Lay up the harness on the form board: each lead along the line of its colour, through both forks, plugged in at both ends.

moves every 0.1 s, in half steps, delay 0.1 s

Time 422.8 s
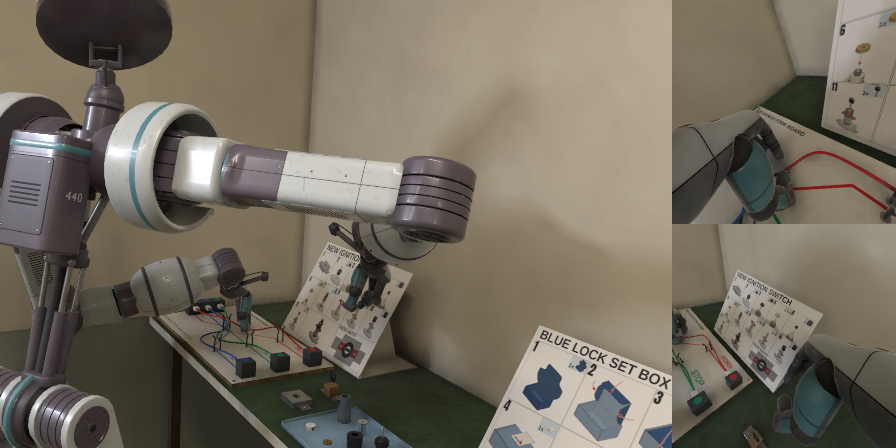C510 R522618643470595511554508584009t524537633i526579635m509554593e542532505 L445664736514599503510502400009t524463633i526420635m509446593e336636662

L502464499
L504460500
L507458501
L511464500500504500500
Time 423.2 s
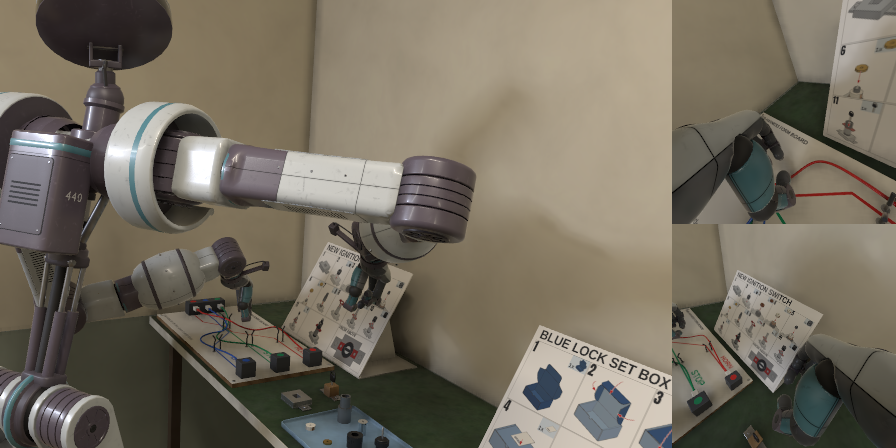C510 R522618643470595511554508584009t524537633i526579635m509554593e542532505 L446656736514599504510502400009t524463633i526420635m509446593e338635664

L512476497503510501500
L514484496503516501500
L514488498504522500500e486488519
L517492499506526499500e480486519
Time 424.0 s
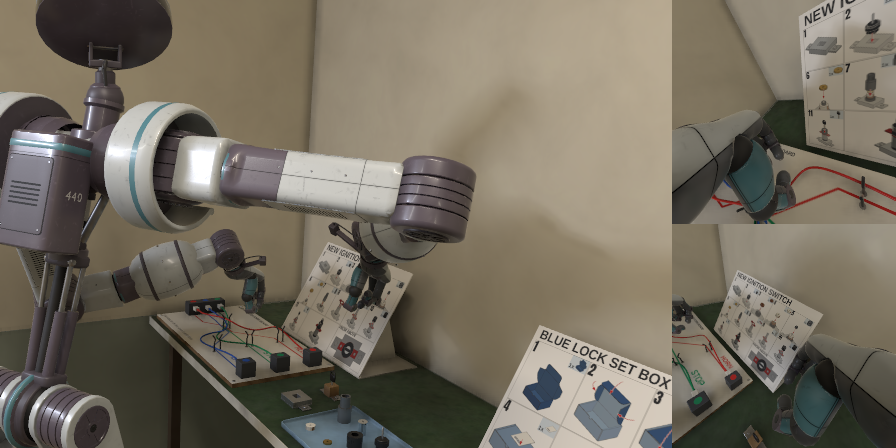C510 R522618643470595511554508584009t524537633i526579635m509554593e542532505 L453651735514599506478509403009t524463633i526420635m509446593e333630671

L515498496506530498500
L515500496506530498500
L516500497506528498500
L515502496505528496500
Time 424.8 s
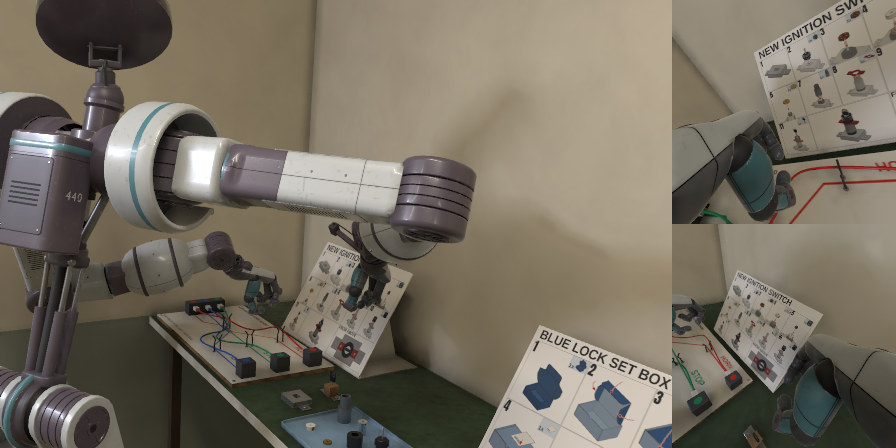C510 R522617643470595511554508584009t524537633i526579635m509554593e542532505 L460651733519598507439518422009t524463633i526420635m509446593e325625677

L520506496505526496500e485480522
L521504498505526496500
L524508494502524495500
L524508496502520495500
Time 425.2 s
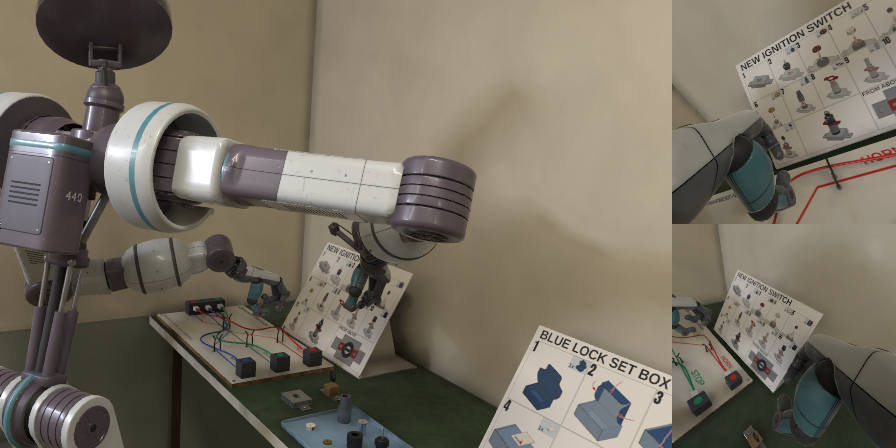C510 R522618643470595511554508584009t524537633i526579635m509554593e542532505 L466652732523597507425522437009t524463633i526420635m509446593e323621681

L523512497501514497500
L517510499
L508504499499502498500
hold
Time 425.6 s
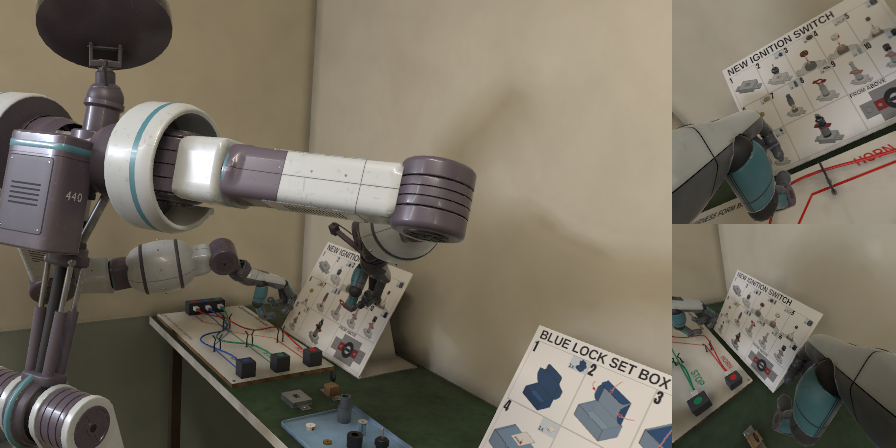C510 R523618643470595511554508584009t524537633i526579635m509554593e542532505 L469654732524597506423523441009t524463633i526420635m509446593e325620683

hold
hold
hold
L501502497497502497500t500498500i500501500
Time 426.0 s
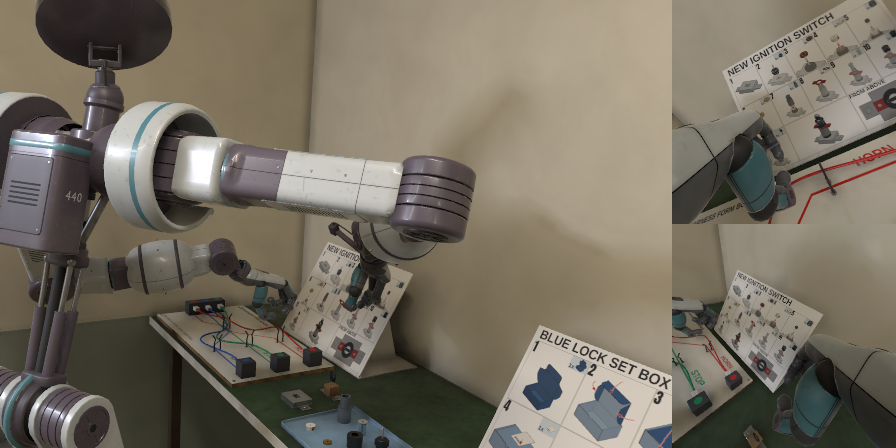C510 R522618643470595511554508584009t524537633i526579635m509554593e542532505 L468654732524597506423523441009t524463633i526420635m509446593e325620683

L502504495491504495500
L500508496489504494500t500496499i500503499m500500498
L499508494486504493500t500501500i500500501m499500500
L501508493486506493500t500499499i500502499m500500499
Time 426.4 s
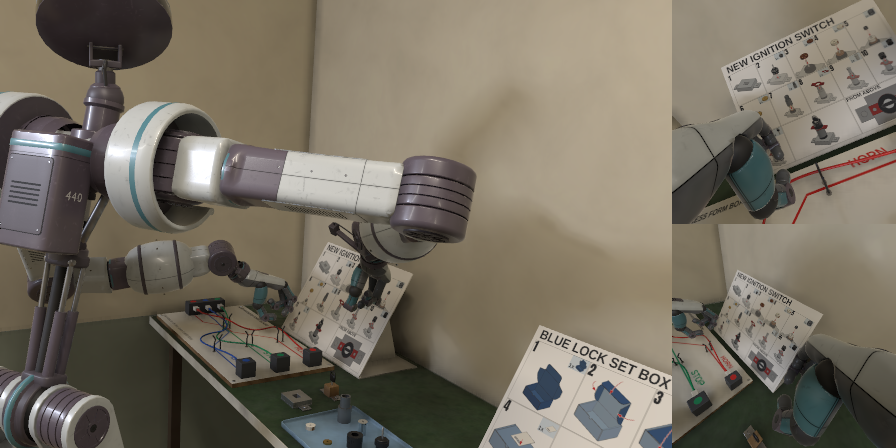C510 R522618643470595511554508584009t524537633i526579635m509554593e542532505 L469655730529596496422521442006t524461633i526422635m508446592e324619683

L501508493486506493500t500501501i500501501m500500501
L501510493486506493500t500499500i500502500
L501510493486506493500t500501501i500500501
L503510492486506493500
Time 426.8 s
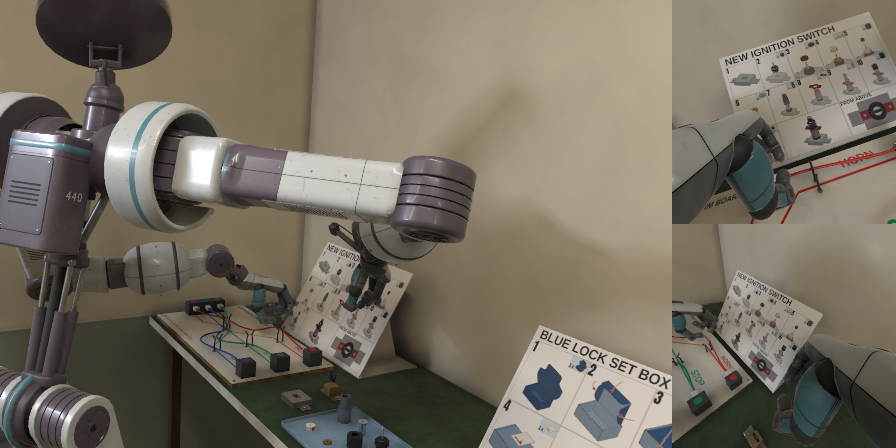C510 R522618643470595511554508584009t524537633i526579635m509554593e542532505 L469657728533593485420519443006t524461633i526423636m509446593e322618684

L501514493487504495500
L501516493489504494500
L501518493491504493500
L501520493492502497500
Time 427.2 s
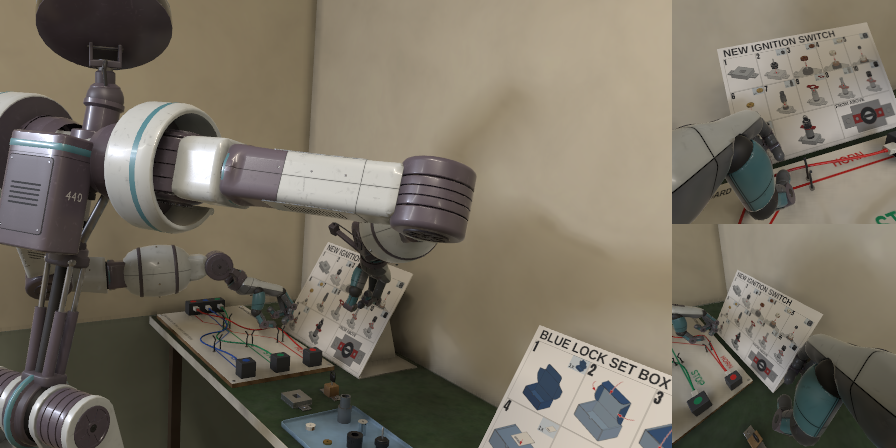C510 R522618643470595511554508584009t524537633i526579635m509554593e542532505 L470661726536590476419518444006t524461634i526423636m509446593e322618684

L502520495495502498500
hold
hold
L500500500
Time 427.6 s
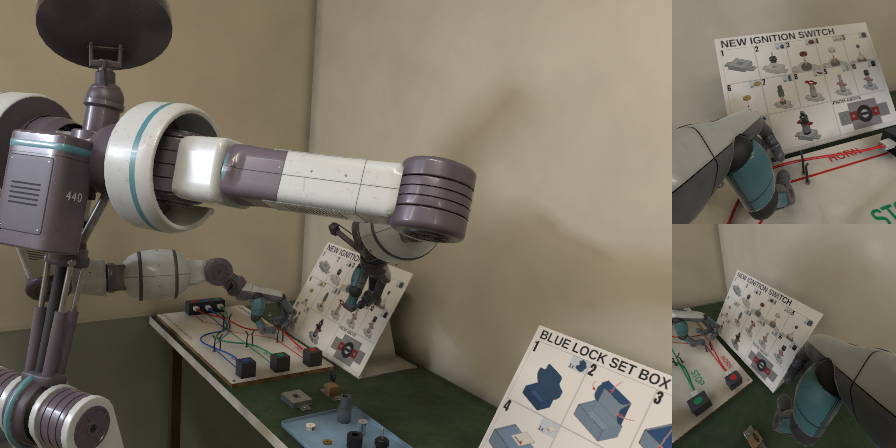C510 R522618643470595511554508584009t524537633i526579635m509554593e542532505 L470663725537590475419518444006t524461634i526423636m509446593e322618684

hold
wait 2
L502498499t500496500i501504500
Lt500495500i501506500
L500498500t500495500
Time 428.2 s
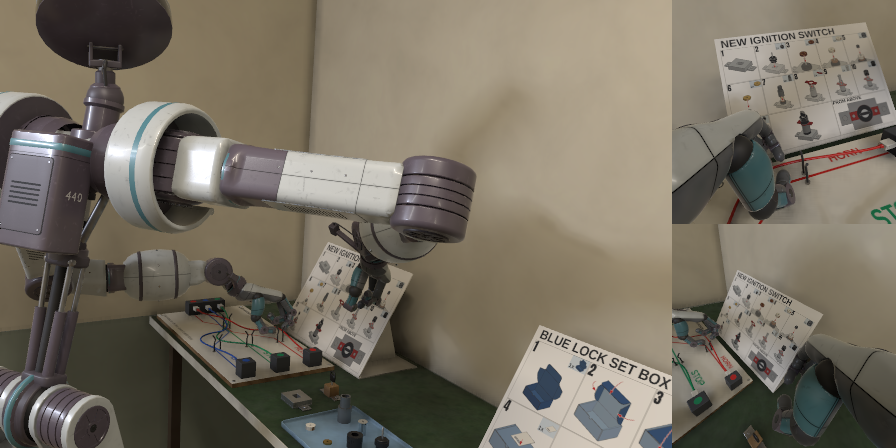C510 R522618643470595511554508584009t524537633i526579635m509554593e542532505 L470663725537590475419518444002t524458634i527426636m509446593e323619684

Lt500496500i500506500
Li500505500
Lt500497500i501506500
Lt500496500i501506499
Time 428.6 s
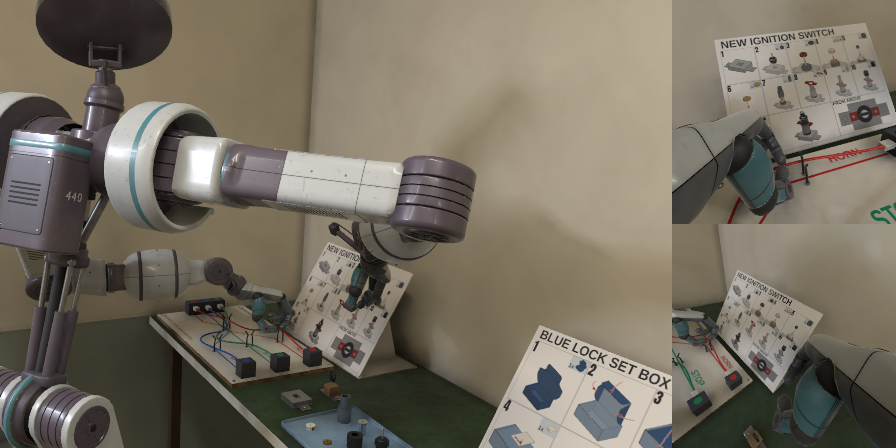C510 R522618643470595511554508584009t524537633i526579635m509554593e542532505 L470663725537590475419518444000t524455634i527432636m509446593e322618684

Lt500495499i501506498
Lt500495499
Lt500498498i501503498
Lt500495497i501506497m500500497
Lt500492495i501508495m500501496
Li501508495
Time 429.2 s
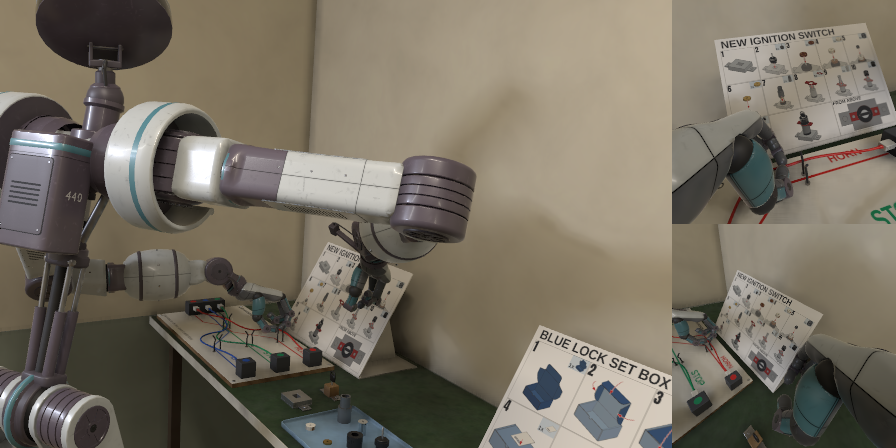C510 R522618643470595511554508584009t524537633i526579635m509554593e542532505 L470663725537590475419518444000t525453634i528435636m509446590e322618684

L503496501m500500496
L506488504500498500500t500493497m500500496
L507478506m500500496
L506474504498498501500m500500496
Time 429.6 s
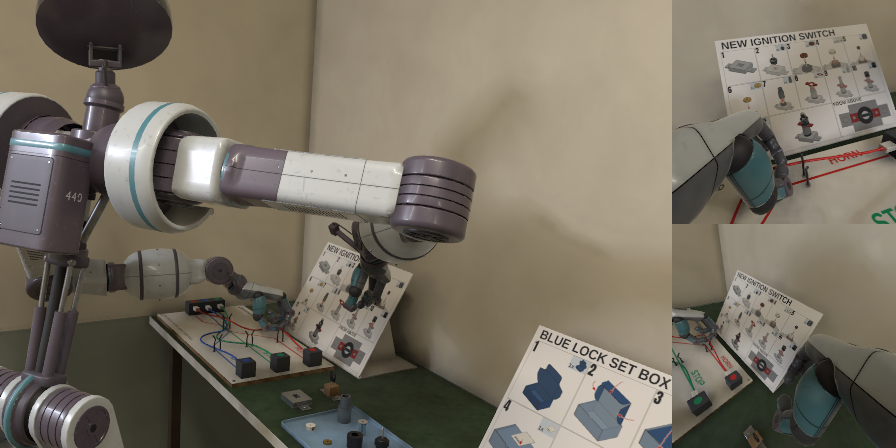C510 R522618643470595511554508584009t524537633i526579635m509554593e542532505 L471661726537590475419518443000t525452633i528435635m509446586e323618684

L503472503m500500496
L498474501499500503500m500500496
L492480497498500505500m500500497
L486490493496500506500m500499498
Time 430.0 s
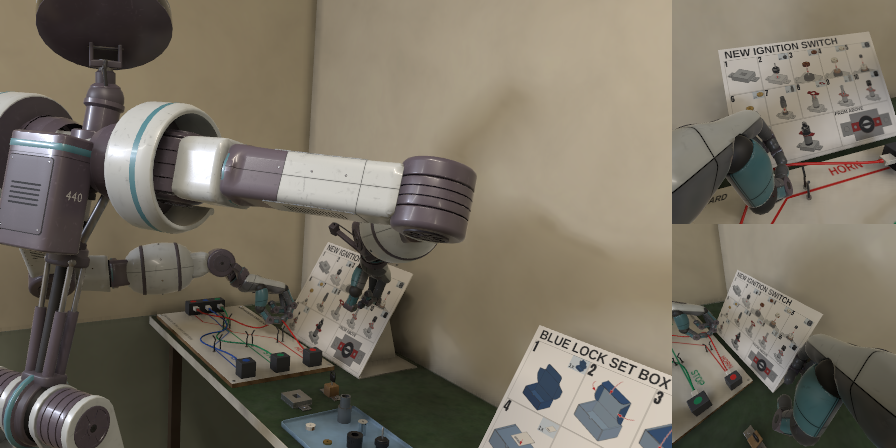C510 R523618643470595511554508584009t524537633i526579635m509554593e542532505 L471655725536590474419516443000t525452633i528435635m509446581e324617686

L482500493494500507500m500499498
L480506493494500507500m500498498
L484506494496500506500m500499499
L490504498
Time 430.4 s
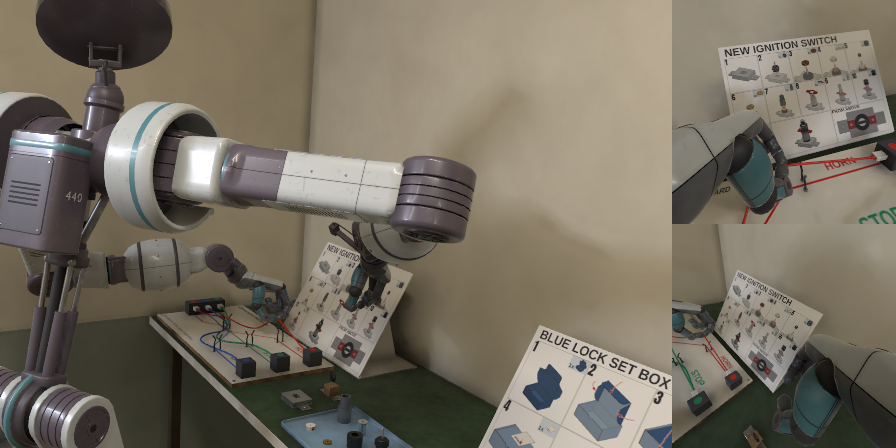C510 R522618643470595511554508584009t524537633i526579635m509554593e542532505 L468655723532590472419510442000t525452633i528435635m509444579e322616686

hold
hold
L499514503500500504500
L499526503501498508500
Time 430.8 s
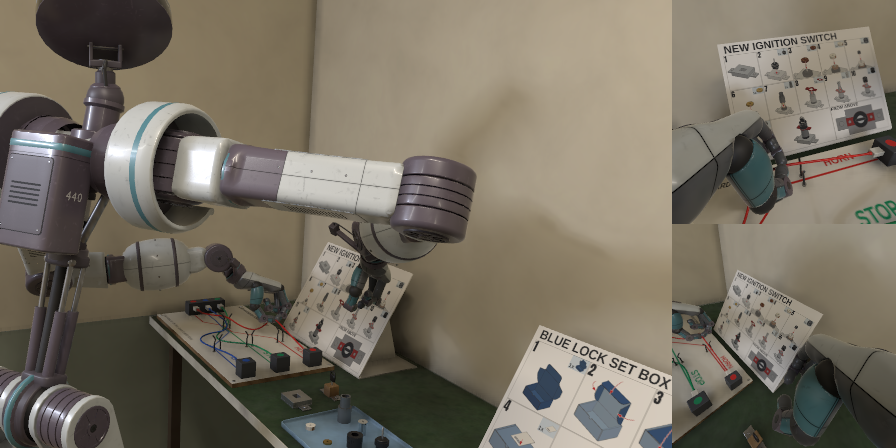C510 R522617643470595511554508584009t524537633i526579635m509554593e542532505 L467657723530591471419508442000t525452633i528435635m509444578e322616686

L499530503504496509500
L499528503504496509500
L499524503502498510500
L498520501502498510500e509496505
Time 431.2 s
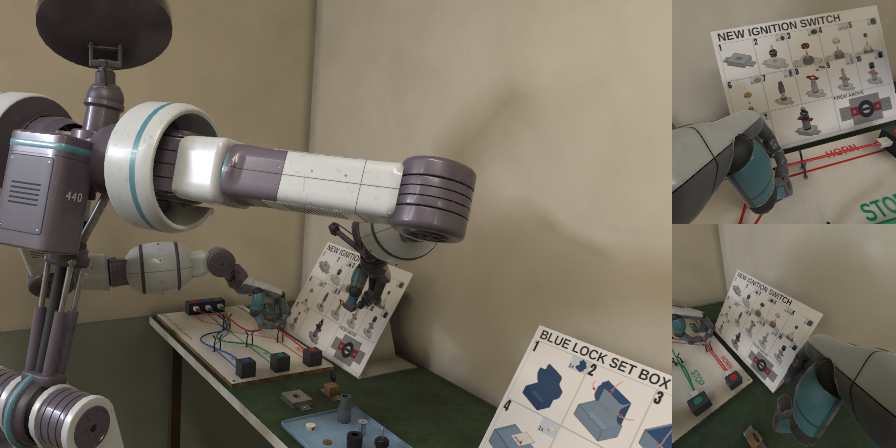C510 R522618643470595511554508584009t524537633i526579635m509554593e542532505 L467663724524593474420504440000t525452633i528435635m509444578e324617686

L498514501503496507500e505498502
L497510499503494507500e504502498
L497506499502492506500
L497504499502492506500
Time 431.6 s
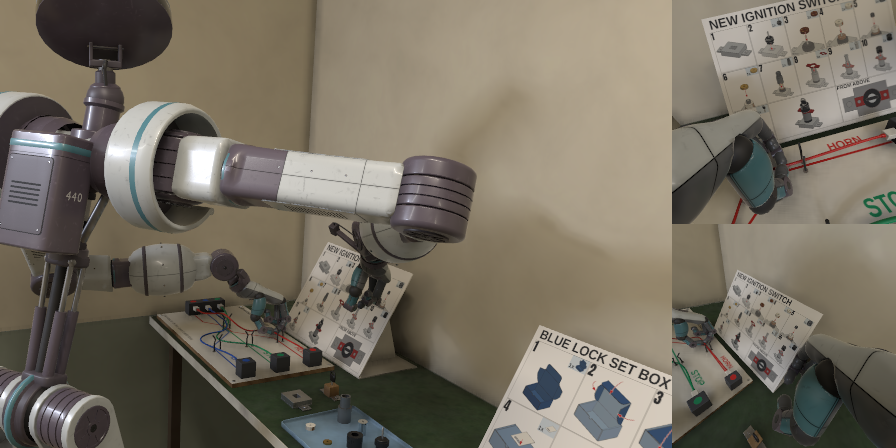C510 R522618643470595511554508584009t524537633i526579635m509554593e542532505 L466665724520595476422501438000t525452633i528435635m509444578e325617686

L497504499502492506500
L496504500502492504500
L495502498502492504500
L495502498502492504500
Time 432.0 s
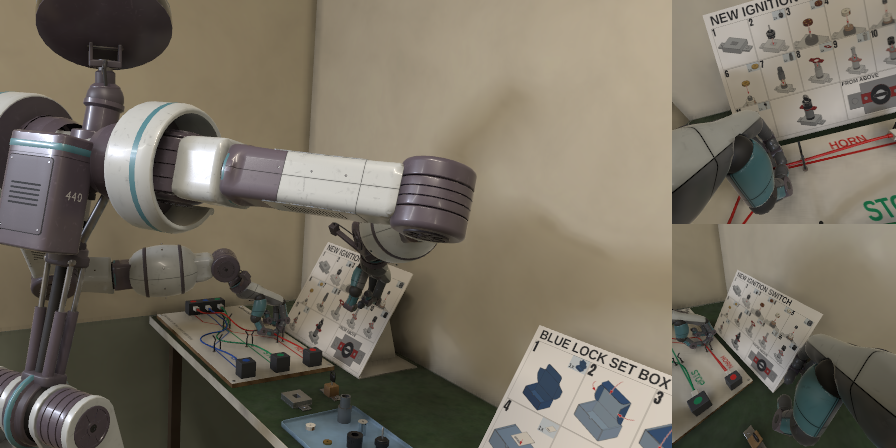C510 R522618643470595511554508584009t524537633i526579635m509554593e542532505 L465666723518596479426499432000t525452633i528435635m509444578e326619684

L497500499502490504500
L497502497502490506500
L497500497502492506500
L497500499500492504500
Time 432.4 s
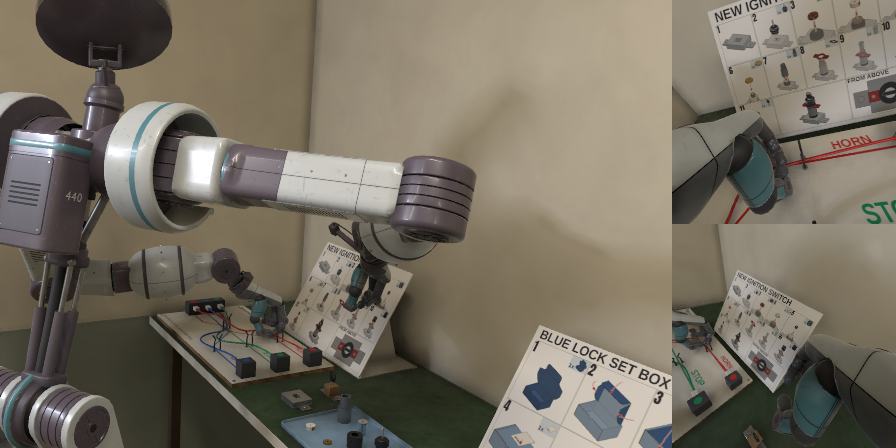C510 R522618643470595511554508584009t524537633i526579635m509554593e542532505 L465666723517597482431498428000t525452633i528435635m509444578e327620683

L497500499500490504500
L495500498502490504500
L495500498502492504500
L495502498500492504500
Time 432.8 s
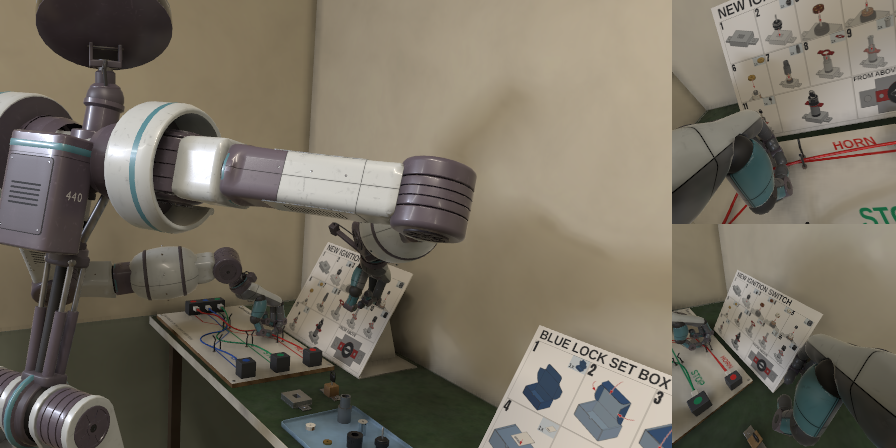C510 R522618643470595511554508584009t524537633i526579635m509554593e542532505 L464666722515597483437497423000t525452633i528435635m509444578e327621681

L497502497500490504500
L496502495502490504500
L495500498502492504500
L495500498501492506500
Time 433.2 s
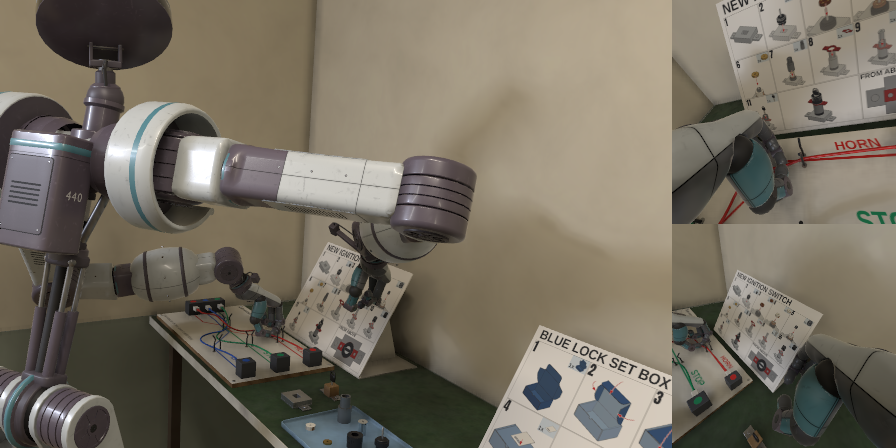C510 R523618643470595511554508584009t524537633i526579635m509554593e542532505 L463666722514598485442496419000t525452633i528435635m509444578e329623680

L497500497501490506500
L497500497500490504500
L495500498500492504500
L495500498500492504500
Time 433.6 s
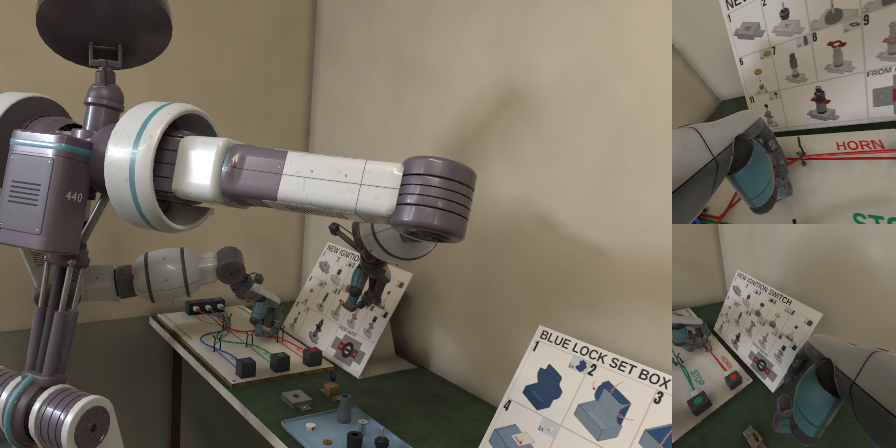C510 R523618643470595511554508584009t524537633i526579635m509554593e542532505 L462666721511598486448494415000t525452633i528435635m509444578e331624679

L495502498502492504500
L495500498502492504500
L495500498500492504500e505498502
L495500498500492504500
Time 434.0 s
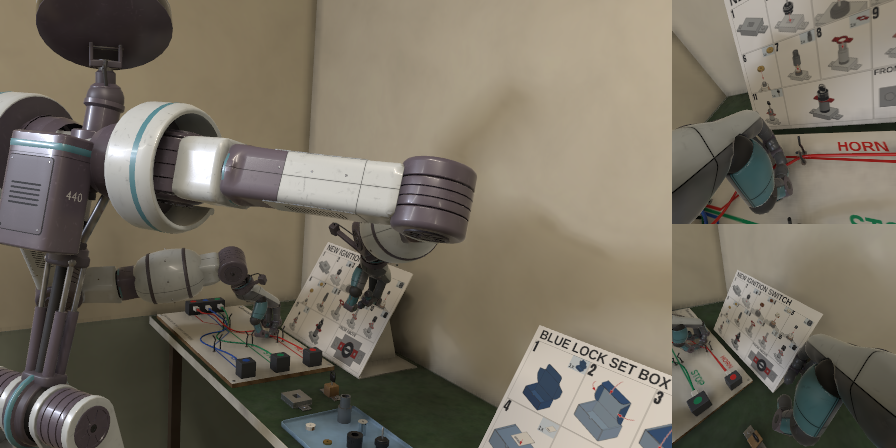C510 R523618643470595511554508584009t524537633i526579635m509554593e542532505 L462666720510599487453493412000t525451633i528436635m509444578e332624678

L495500498500492504500
L494500496500492504500
L493500499500492504500
L493502499500492504500
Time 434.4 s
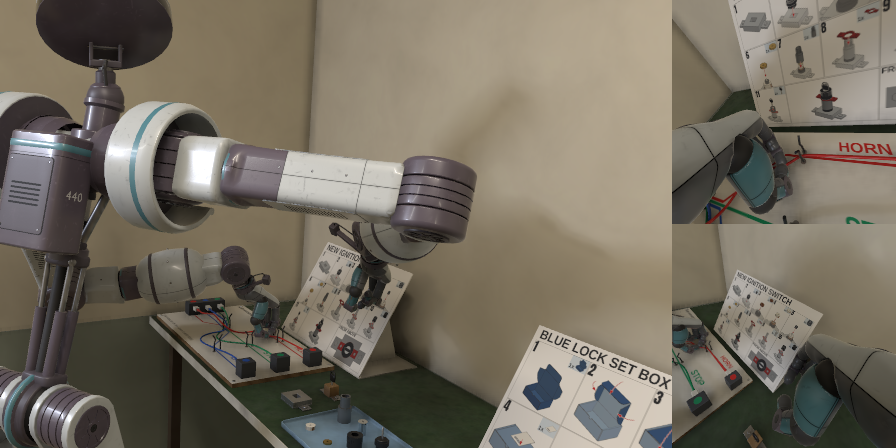C510 R523618643470595511554508584009t524537633i526579635m509554593e542532505 L461666719507599488459492409000t525451633i528436635m509444578e334625678

L493502499500492504500
L493500499500492504500
L493500499499492503500
L493500499499492503500
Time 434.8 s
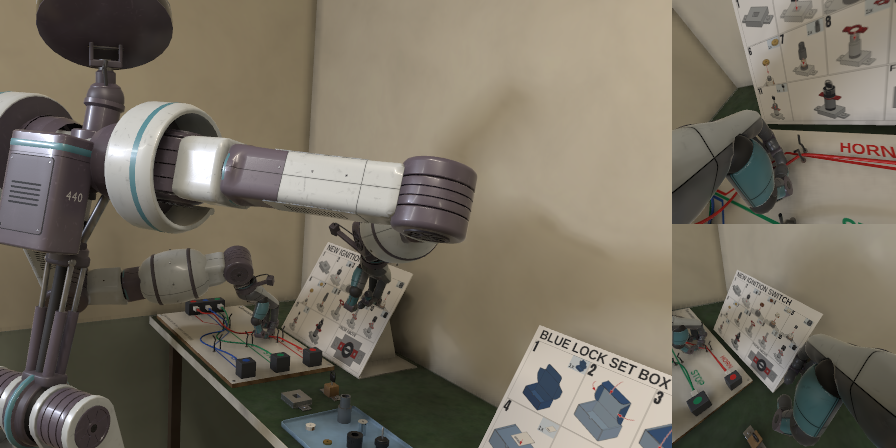C510 R523618643470595511554508584009t524537633i526579635m509554593e542532505 L461666719505599488465490407000t525451633i528436635m509444578e336625677

L490502498500492504500
L491502499500494504500
L491502499499494503500
L491500499499494503500
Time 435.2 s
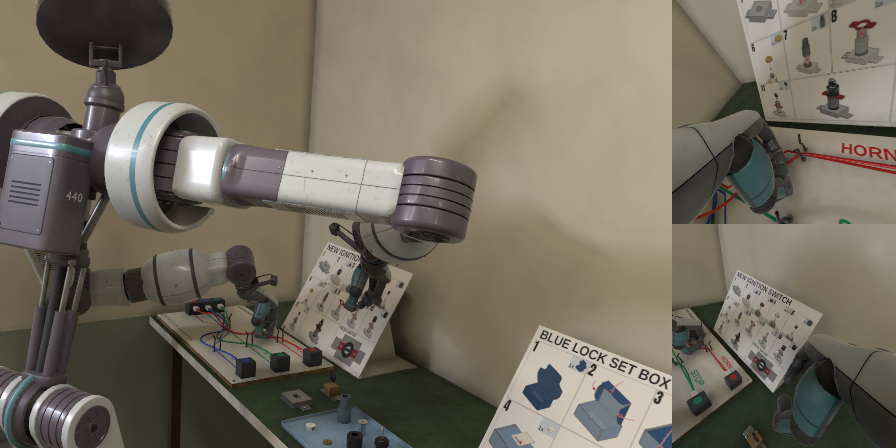C510 R523618643470595511554508584009t524537633i526579635m509554593e542532505 L460666718504599488471489405000t525451633i528436635m509444578e338626676

hold
hold
hold
hold
Lt500498498i501502498m500501503
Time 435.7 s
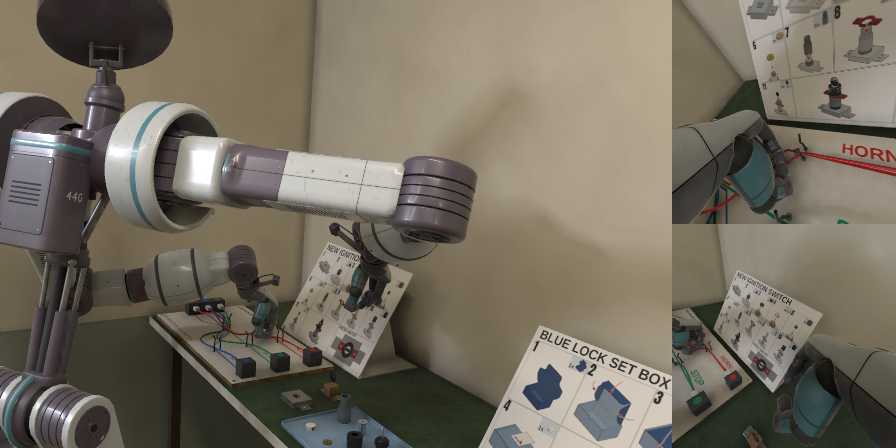C510 R523618643470595511554508584009t524537633i526579635m509554593e542532505 L460666718503599487473489404000t525451633i528436635m509444579e339626676

Lt499504500i499494500m500500507
Lt499509500i498488500m500502510
Lt499508501i498489501m500501510
Li499491501m500500508
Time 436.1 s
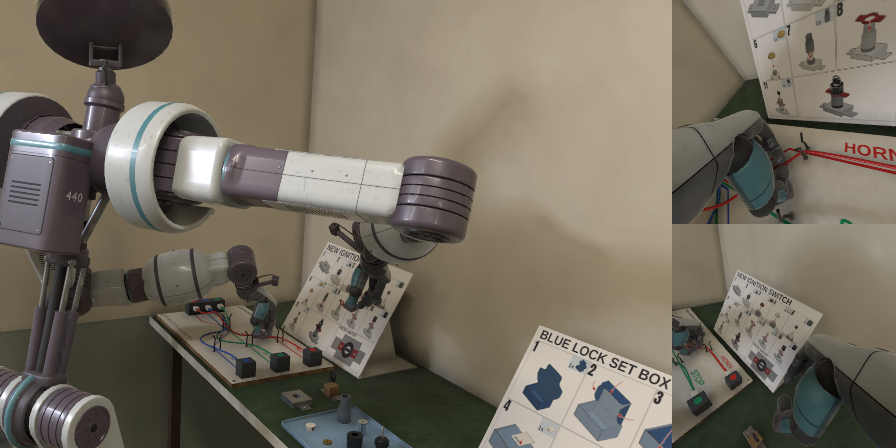C510 R522618643470595511554508584009t524537633i526579635m509554593e542532505 L459666718503599487473489404002t524458633i527425635m509446589e338626676

Lt500503500
Lt500503500i500499500
Li500502499
Lt500503501i500502500
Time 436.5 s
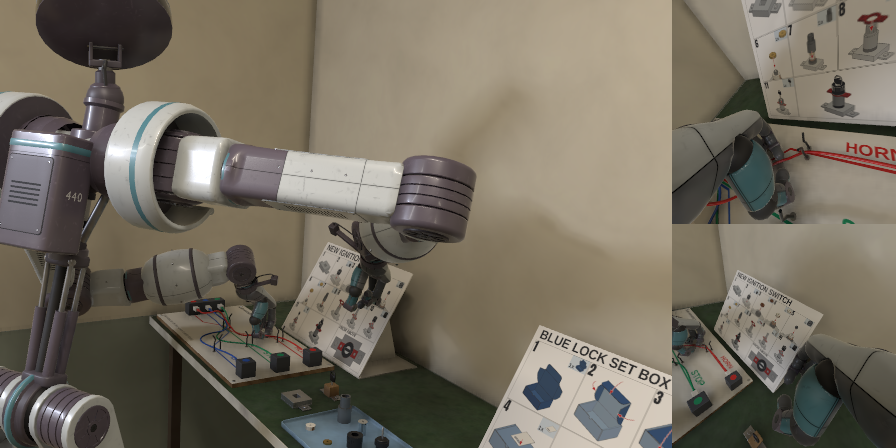C510 R522618643470595511554508584009t524537633i526579635m509554593e542532505 L459666718503599487473488404005t524460633i526422635m509445593e338626676

Lt500503501
L502500495
L502498495t500503501
L503488497
L502476499
L502468499
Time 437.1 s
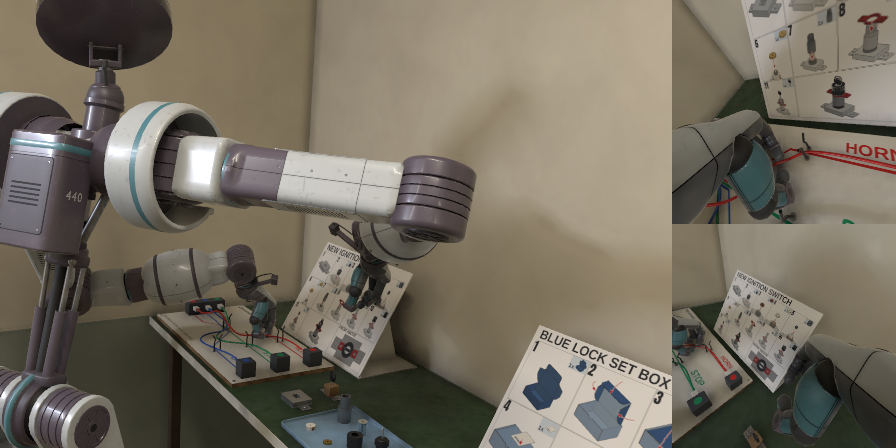C510 R522618643470595511554508584009t524537633i526579635m509554593e542532505 L459665718503599487473488405006t524461633i526423636m509445593e338626677

L501464502
L502458504e506486519
L501452506t500499500
L495446509500502500500t500498500
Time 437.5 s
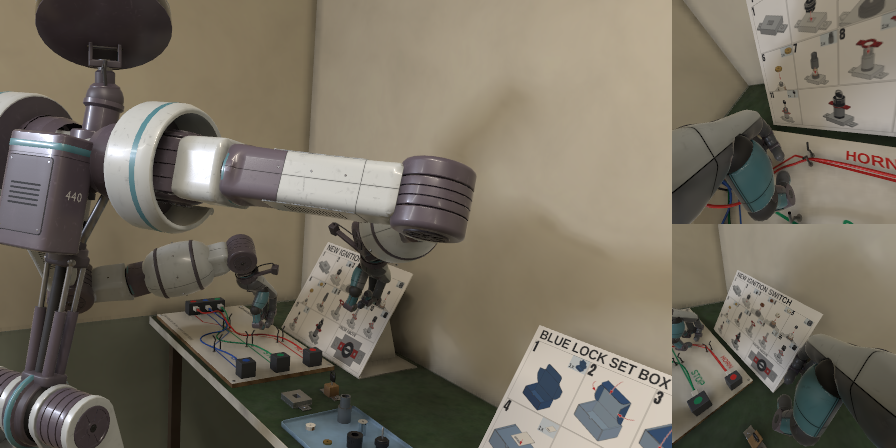C510 R522618643470595511554508584009t524537633i526579635m509554593e542532505 L459655719503599488473489404008t524462634i526423636m509445593e339623680

L488440512501504497500
L472440516501512493500
L457446521502520488500
L446454527502524484500e413478516
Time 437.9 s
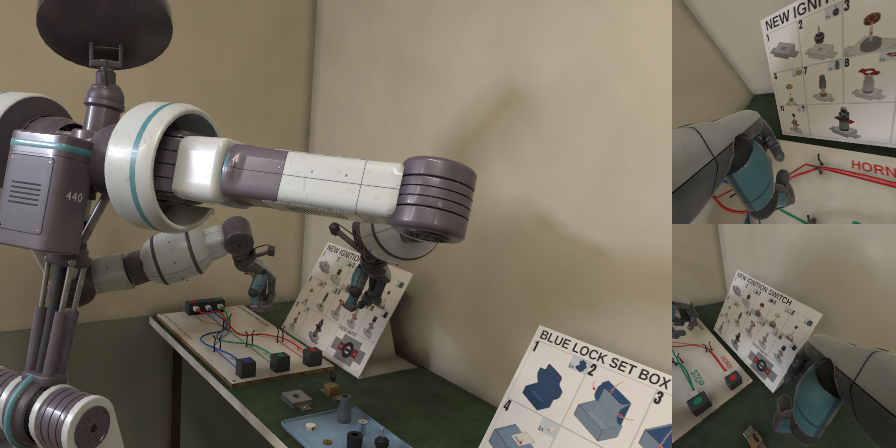C510 R523618643470595511554508584009t524537633i526579635m509554593e542532505 L455643722506599488466491406006t524461634i526423636m509445593e332620684

L441464530501524482500e404476509
L434474535499522483500
L433480537498522486500
L436490534499518487500
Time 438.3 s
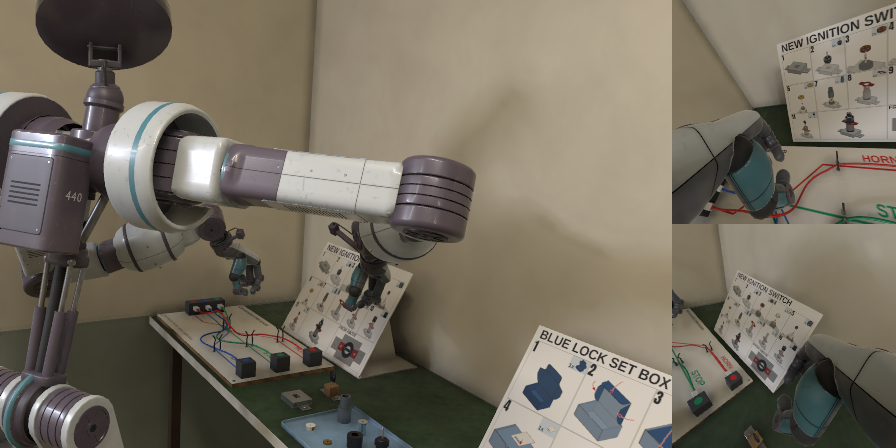C510 R522618643470595511554508584009t524537633i526579635m509554593e542532505 L441635730516598487448497415006t524461634i526423636m509445593e312614685

L444496531500514489500
L456500523499510492500
L469498520498506494500
L484502509
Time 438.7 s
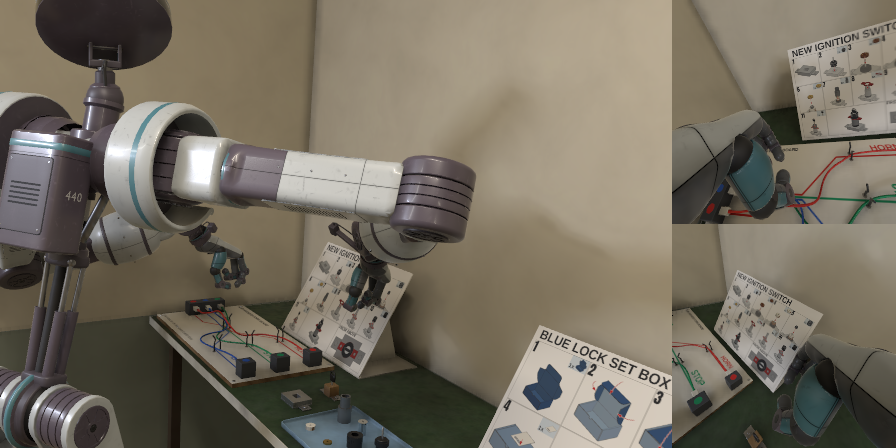C510 R522617643470595511554508584009t524537633i526579635m509554593e541532505 L432635735521597485441500419006t524461634i526423636m509445593e300611684

hold
hold
hold
hold
